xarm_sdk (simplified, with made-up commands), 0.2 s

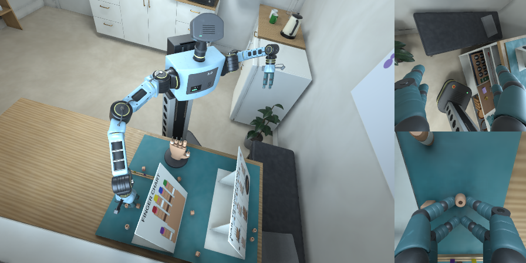R 455 -593 32, 0 0 -100, -71 -71 0, 13, tips 19 -14 130, 19 15 131, -19 7 128, -19 -8 128. L 245 466 251, 50 -13 -85, 43 -82 38, 112, tips 19 66 131, 19 -66 131, -19 -66 131, -19 66 131. Base. Camera 820 -607 1051, -45 42 -79, 53 84 15
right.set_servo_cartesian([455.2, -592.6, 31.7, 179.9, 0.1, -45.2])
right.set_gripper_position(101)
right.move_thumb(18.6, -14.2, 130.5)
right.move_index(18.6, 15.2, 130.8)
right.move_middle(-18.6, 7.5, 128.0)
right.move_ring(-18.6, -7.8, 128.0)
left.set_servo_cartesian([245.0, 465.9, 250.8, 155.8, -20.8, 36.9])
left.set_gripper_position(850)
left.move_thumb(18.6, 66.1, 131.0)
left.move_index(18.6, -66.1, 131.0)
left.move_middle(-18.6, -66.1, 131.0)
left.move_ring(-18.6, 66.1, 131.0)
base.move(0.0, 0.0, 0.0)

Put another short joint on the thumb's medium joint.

right.set_servo_cartesian([455.8, -591.8, 67.0, 180.1, -0.1, -46.2])
right.set_gripper_position(0)
right.move_thumb(18.6, -6.8, 127.8)
right.move_index(18.6, 3.4, 126.3)
right.move_middle(-18.6, 4.1, 126.8)
right.move_ring(-18.6, -4.9, 126.7)
left.set_servo_cartesian([244.9, 465.9, 250.8, 155.8, -20.8, 36.9])
base.move(0.0, -0.1, 0.0)
